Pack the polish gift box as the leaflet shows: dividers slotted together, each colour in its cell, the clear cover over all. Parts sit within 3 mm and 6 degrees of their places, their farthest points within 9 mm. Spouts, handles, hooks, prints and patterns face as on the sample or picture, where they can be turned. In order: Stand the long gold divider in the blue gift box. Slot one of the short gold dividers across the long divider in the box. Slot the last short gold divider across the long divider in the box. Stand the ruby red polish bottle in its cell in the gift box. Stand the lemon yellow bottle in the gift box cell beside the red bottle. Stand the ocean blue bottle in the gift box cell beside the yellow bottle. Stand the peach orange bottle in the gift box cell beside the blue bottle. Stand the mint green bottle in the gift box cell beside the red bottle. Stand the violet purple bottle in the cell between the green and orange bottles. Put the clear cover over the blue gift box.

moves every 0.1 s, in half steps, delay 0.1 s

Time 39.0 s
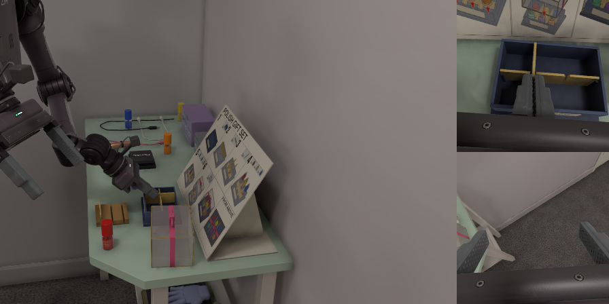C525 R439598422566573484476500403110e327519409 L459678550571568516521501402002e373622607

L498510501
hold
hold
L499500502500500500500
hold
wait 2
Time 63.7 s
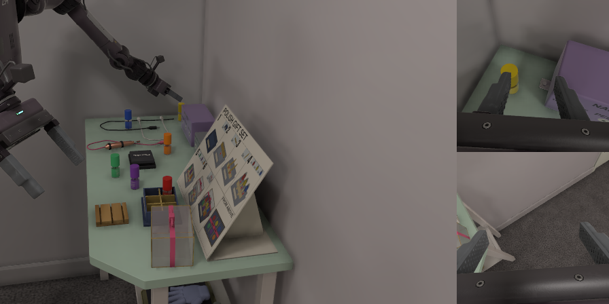C525 R439598423566573484476500403110e327519409 L458659716568560542553500415051e368559658

L494518539
L496514516502498499500
L497506505
hold
hold
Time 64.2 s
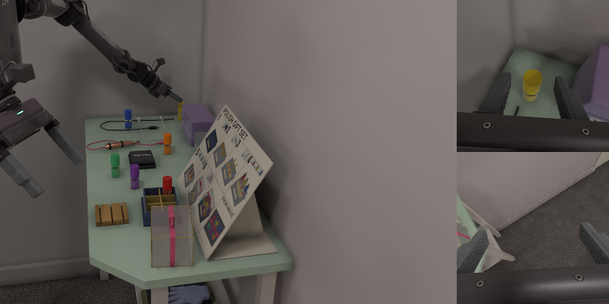C525 R439598423566573484476500403110e327519409 L457663724567560543554500416051e371568656

hold
hold
hold
L499496496
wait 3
L505506503
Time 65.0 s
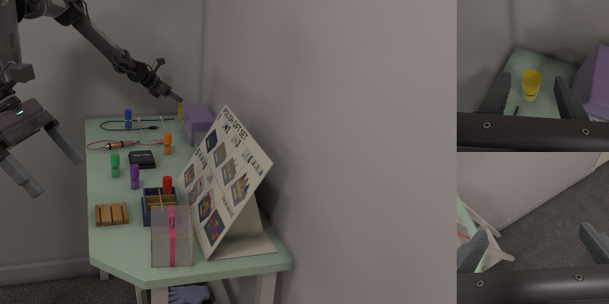C525 R439598423566573484476500403110e327519409 L457663723567560543554500416051e371568656

L513518509
L519528509
L520530511501500502500
L513526509
L507516504
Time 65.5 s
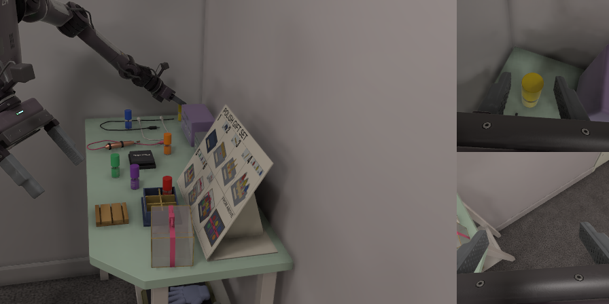C525 R439598423566573484476500403110e327519409 L462670726567560543554500416051e377580651

hold
L498498499
L496496499500500500472
hold
L499498498
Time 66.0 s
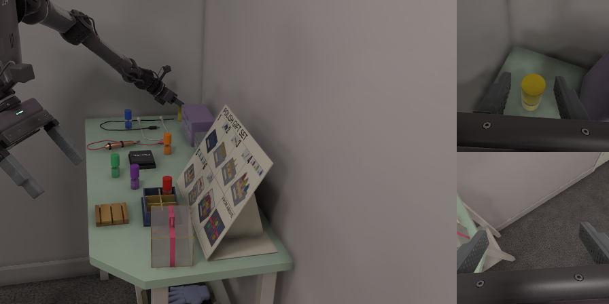C525 R439598423566573484476500403110e327519409 L462671727567561543554500416051e378582650

hold
hold
hold
hold
hold
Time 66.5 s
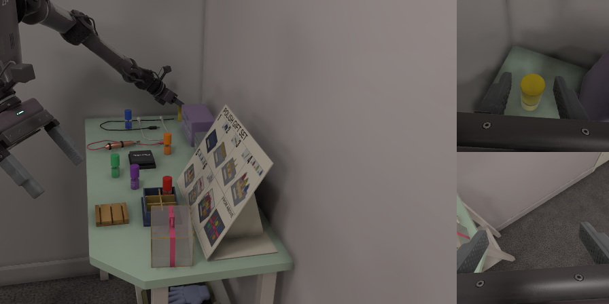C525 R439598423566573484476500403110e327519409 L462672727567561543554500416043e379582650

hold
hold
hold
L498496499500500500496
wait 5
L498484499
L497466497
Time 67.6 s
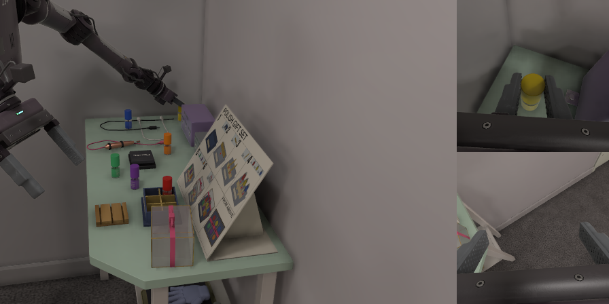C525 R439598423566573484476500403110e327519409 L462671727567561543554500416026e379582650

L498438494e479434528
L499416488
L497406474499502498500
L500408452499504498500
L503430427500506500500
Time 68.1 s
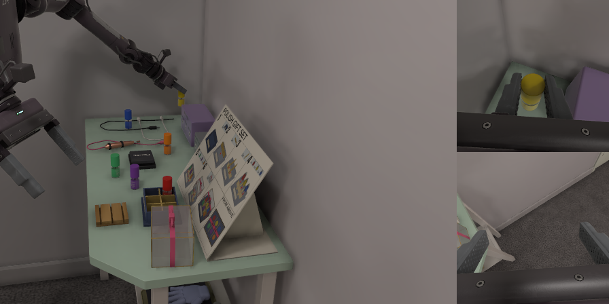C525 R439598423566573484476500403110e327519409 L462649721567560543553500416026e368558658

L506456407500506500500
L505478395500506500500
L506490391500508500500
L506494391500508500500
L505494393500506500500
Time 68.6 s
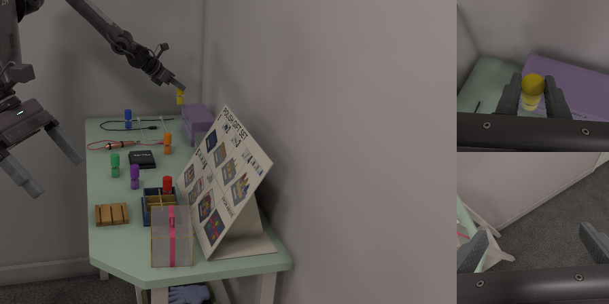C525 R439598423566573484476500403110e327519409 L464643693570560539548501412026e363545658

L504494391500506500500
L504494391499506498500
L506494391499506498500
L506494391500508500500
L505494393500508500500
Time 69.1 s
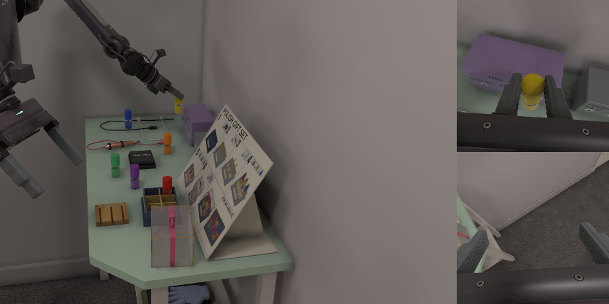C525 R439598423566573484476500403110e327519409 L465642663572560535543501410026e363545658

L505494393500506500500
L505494393500506500500
L505494393500506500500
L506494391498506499500
L504496391498506499500
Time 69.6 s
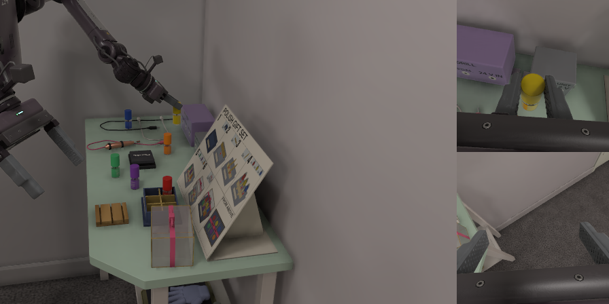C525 R439598423566573484476500403110e327519409 L467640633574560530538500407026e367553658

L505494393500506500500
L505494393500506500500
L505494393500508500500e539564483
L505494393500508500500e544566478
L504494391499506498500e550570470
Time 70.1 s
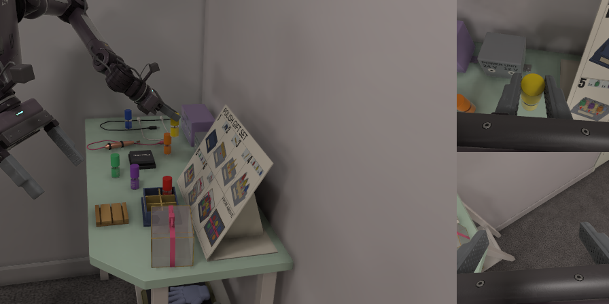C525 R439598423566573484476500403110e327519409 L468639606575560526532500405026e374566656

L502496392499506498500e562562463
L505494393500506500500e577546457
L505494395500506500500e589530452
L505494393500506500500
L503496394500506500500
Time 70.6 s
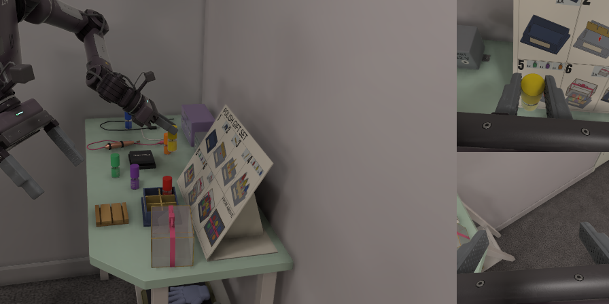C525 R439598423566573484476500403110e327519409 L470638573577560521526500404026e398581642

L501504396500506500500
L502518400500506500500
L501546419
L499572442498504501500
L498576469
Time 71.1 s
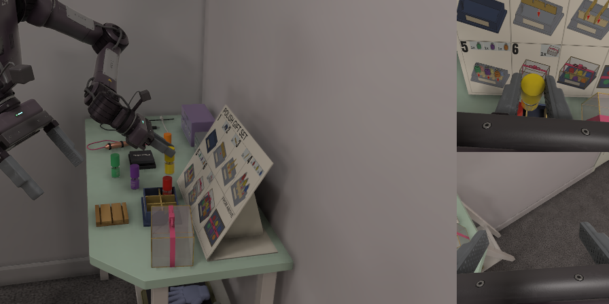C525 R439598422566573484476500403110e327519409 L471648548578560518522501402026e414588622

L497568488
L497548497
L496528501
L497512503
hold
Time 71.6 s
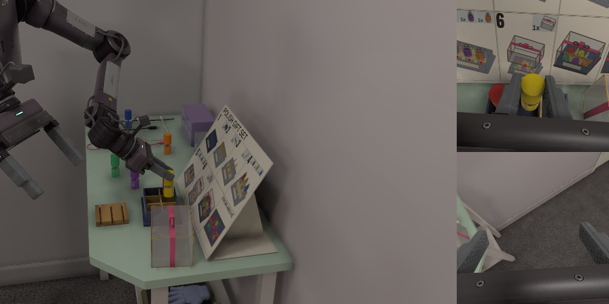C525 R439598423566573484476500403110e327519409 L471659546578560517522500402026e415590618

hold
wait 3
L497500505
hold
hold
hold
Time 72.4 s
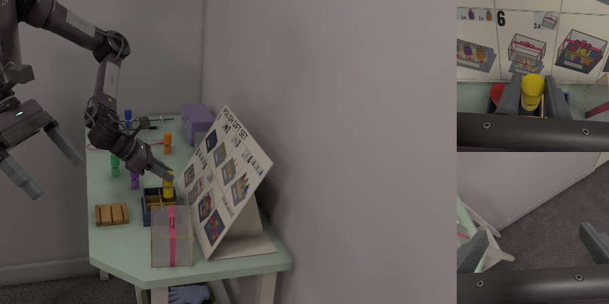C525 R439598422566573484476500403110e327519409 L470660546578561517521500402026e415590618

L499506502
L499516502
L498524501
L498528501e496516486
L497528503500502500500e495516489
L497522503
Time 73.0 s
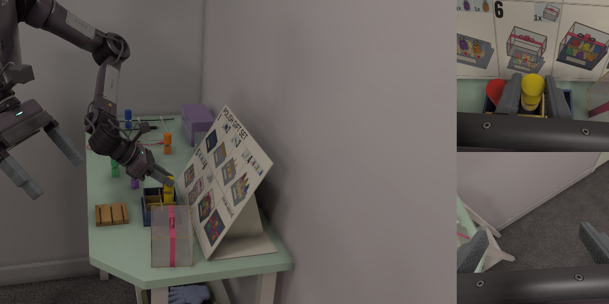C525 R439598422566573484476500403110e327519409 L471666546578561517521500402026e414593615

L499516502
L498512501
L498506501
hold
hold
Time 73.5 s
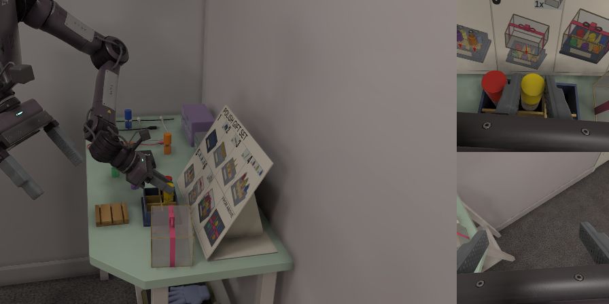C525 R439598422566573484476500403110e327519409 L471669546578560517521500402026e414594614

L497500503500500500510
L497500503500500500507
hold
hold
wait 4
L499484502
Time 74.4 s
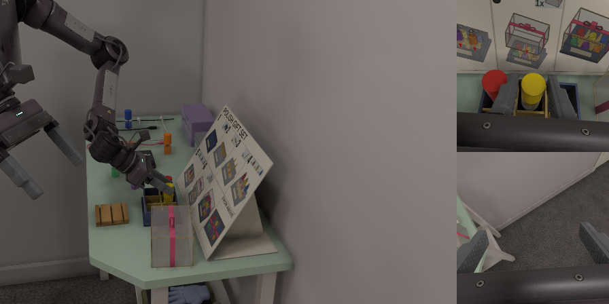C525 R439598422566573484476500403110e327519409 L470670547578561517521500402033e414594614

L499468502499500498518
L499450502
L496440507
L484440533500498500500
L471450564
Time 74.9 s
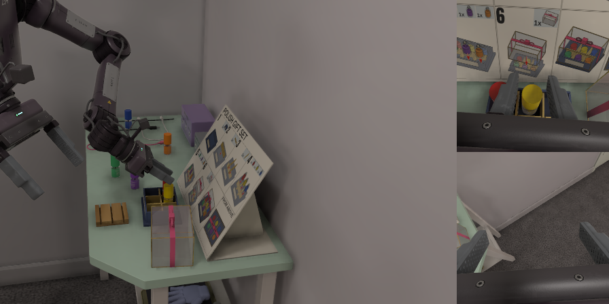C525 R439598422566573484476500403110e327519409 L470660547578560516521500402033e415590618

L463468585500498500500
L457484594500496500500
L456496599501496502500
L457502596501496502500
L459504587500494500500e490448525
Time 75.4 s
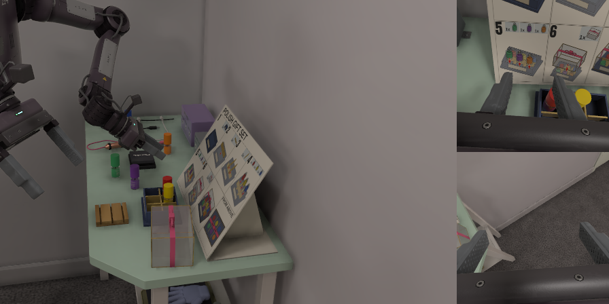C525 R439598423566573484476500403110e327519409 L461652570577561518523500403051e411573635

L465506578e490466517
L464508576501496502500e463496533
L459508586501494502500e429514550
L453508597500494500500e404510559
L455508601499496498500e387494559
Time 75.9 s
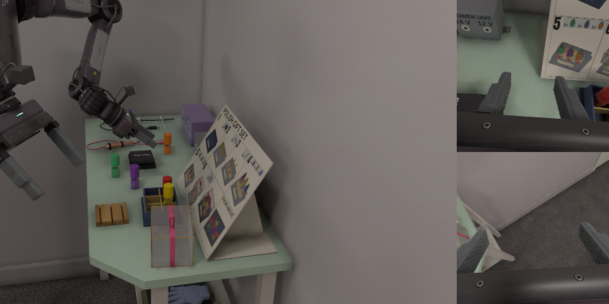C525 R439598422566573484476500403110e327519409 L450654595575562522528500404051e396566648

L456508599500496500500e381482550
L455508597500496500500e386468539
L455508597500496500500e401458526
L457508596501494502500
L457508596
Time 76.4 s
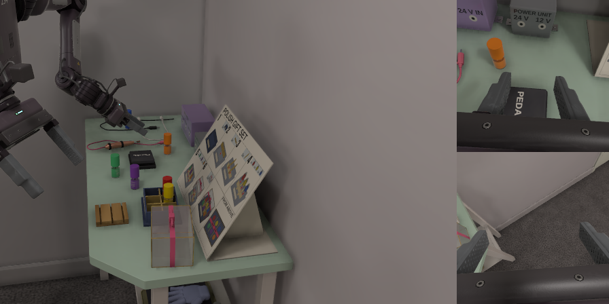C525 R439598423566573484476500403110e327519409 L439656621575562524531500405051e371560657

Re502500499 L455508597498496501500e445454504
L455508597498494501500e461458500
L452508600501494502500
L455506597500496500500
L455508597500496500500
